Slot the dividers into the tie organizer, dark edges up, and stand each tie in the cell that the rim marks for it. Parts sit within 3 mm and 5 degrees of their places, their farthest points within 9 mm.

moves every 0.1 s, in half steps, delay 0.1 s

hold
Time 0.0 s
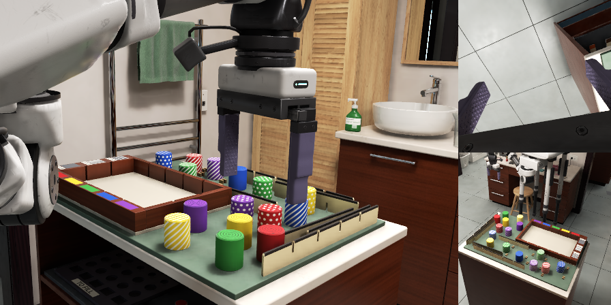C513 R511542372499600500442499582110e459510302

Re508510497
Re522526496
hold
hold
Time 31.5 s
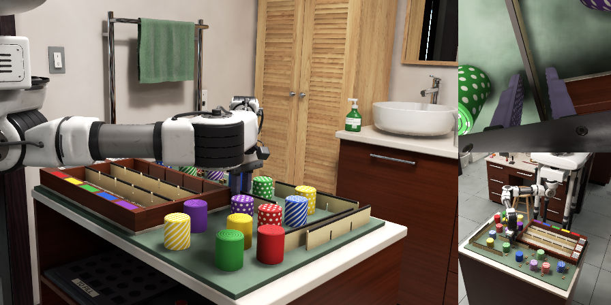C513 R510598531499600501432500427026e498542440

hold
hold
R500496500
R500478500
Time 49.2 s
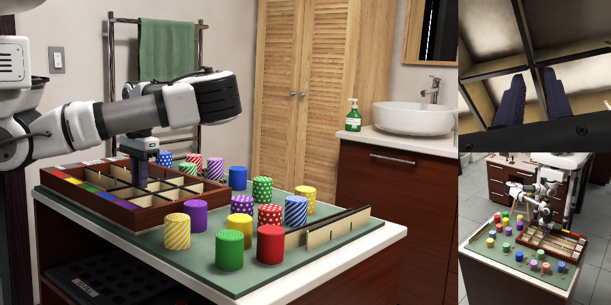C513 R446588532499600500429500570023e495525455

R560434456e496476420
R579462442e496496402
R590486433500502500500e494514396
R592496431e490520396
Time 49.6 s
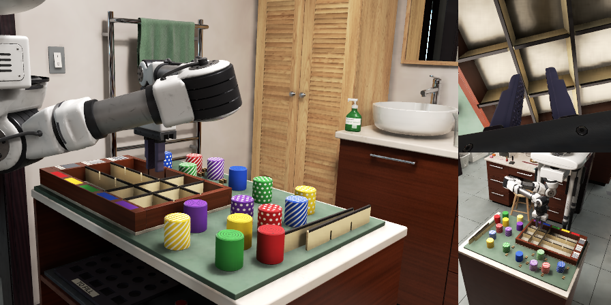C513 R461578521499600500429499571027e494523436

R592500433e485520405
R592500433498502500500e482518413
R592502433e478516420
R592500433
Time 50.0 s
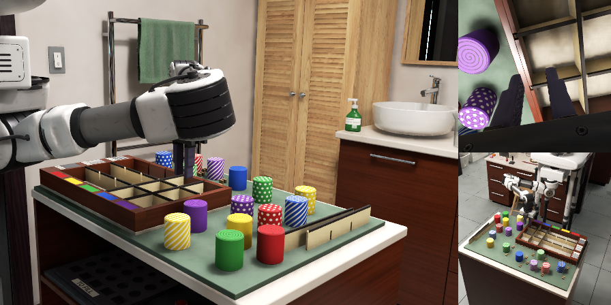C513 R480578508499600500430499572027e491527418

R592500431
R592500433500502498500
R592500433e475510446
R592500433e478508456
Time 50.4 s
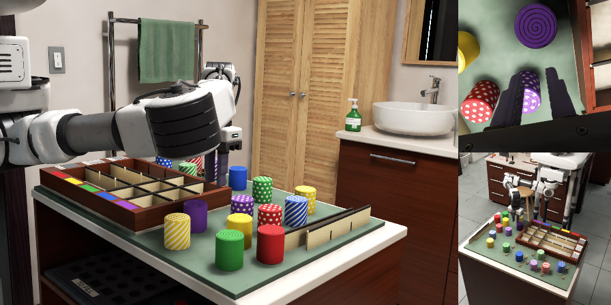C513 R500578494499600500431499572027e486531405

R592500433500502500500e480508464
R592502433e483510470
R592504431e486510475
R590508433e490512483
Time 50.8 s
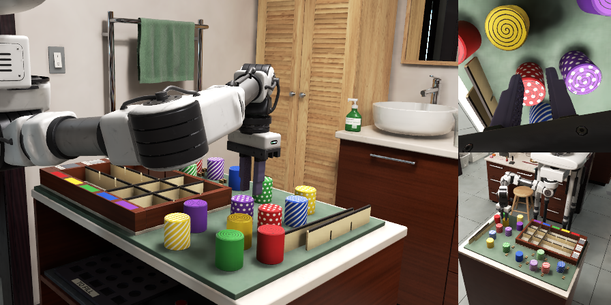C513 R519578480499600501431498573027e482533398

R588520435500502498500e493514487
R577532444
R551542463
R524540482
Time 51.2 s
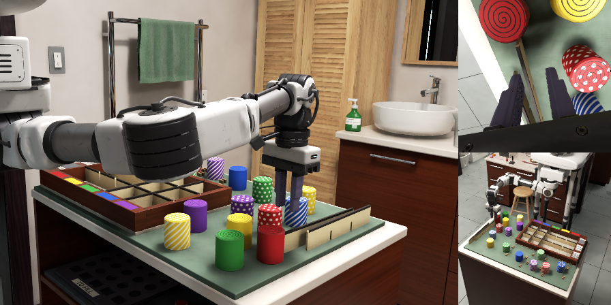C513 R535584469499600501432499573027e481537396

R510522495
R502506500
hold
hold
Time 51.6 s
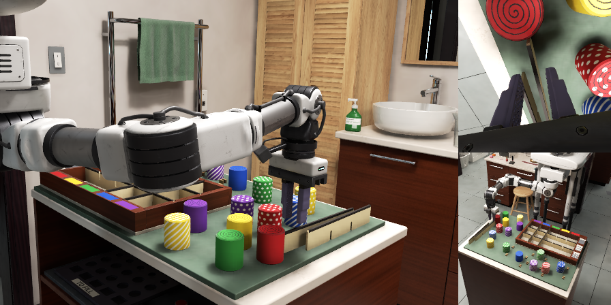C513 R536587469500600501432499573027e482539396

R500512500
R500526500
R500544500
R500550500e500518498
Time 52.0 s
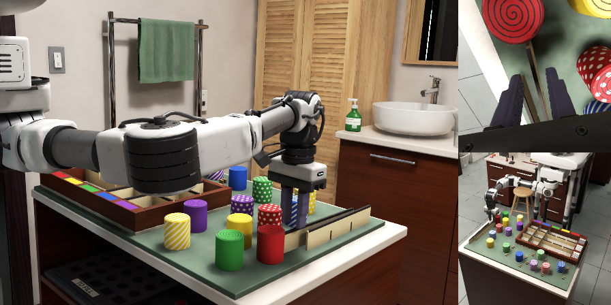C513 R536592469500600501432499573027e482542396

R500544500
R500530500
hold
R500504500
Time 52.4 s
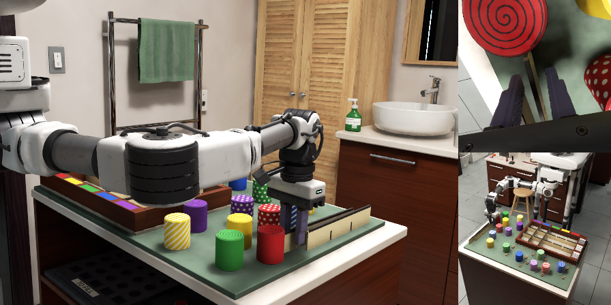C513 R536598469500600501432499573027e481544396

hold
R500500500500500500474
hold
hold
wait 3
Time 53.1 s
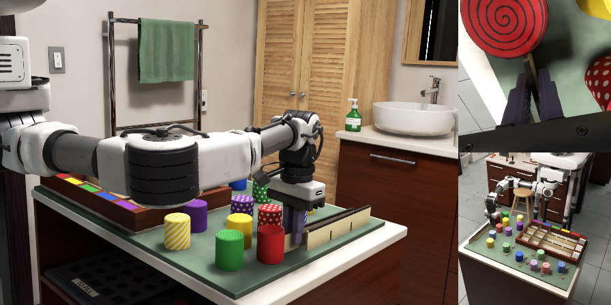C513 R536598469500600501432499573004e481544396

hold
hold
R500488500
R500466500
R496434502
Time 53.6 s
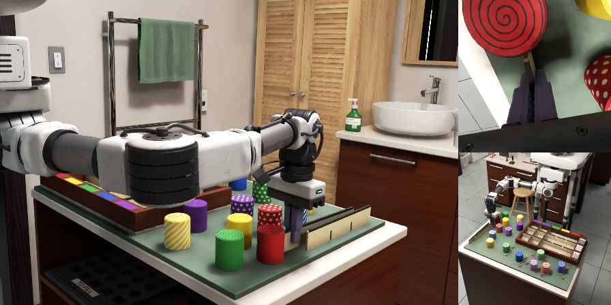C513 R536595469500600501432499573004e481543396

R489408507e501452506
R470404519e499446506
R443418536e496452504
R420446548e498472504
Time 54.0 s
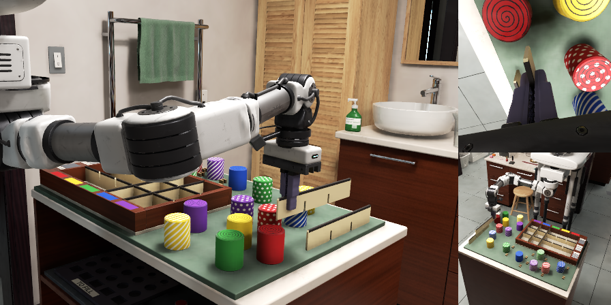C513 R529578473500600501432499573004e481533397

R407472555e501482506
R401492558500498502500e503486508
R399498560
R399500560
